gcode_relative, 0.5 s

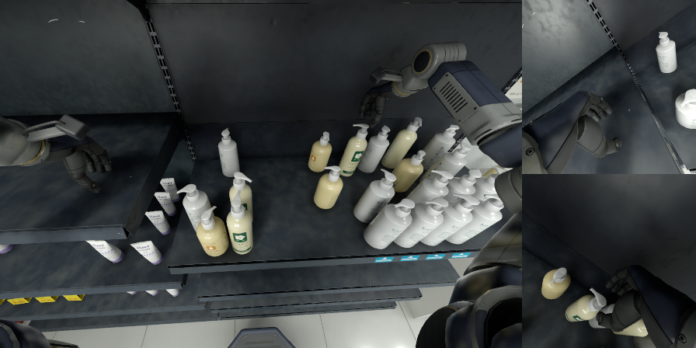R 672 -385 254, 0 0 -100, 100 1 0, 49, tips 15 15 124, 21 79 125, 4 79 125, -12 79 122, -28 81 109. L 428 345 273, 0 -1 -100, -98 -18 0, 48, tips 15 -15 124, 21 -78 125, 4 -78 125, -13 -78 121, -27 -81 109. Base. Camera 114 1 594, 69 -4 -72, -5 -100 0

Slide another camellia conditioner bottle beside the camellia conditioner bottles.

T1 G91 G1 X0.1 Y-3.2 Z-1.0 A0.0 B0.0 C0.0 S48.6
T2 G91 G1 X0.1 Y-3.2 Z0.8
M100 (base) 0.0 -0.4 0.0
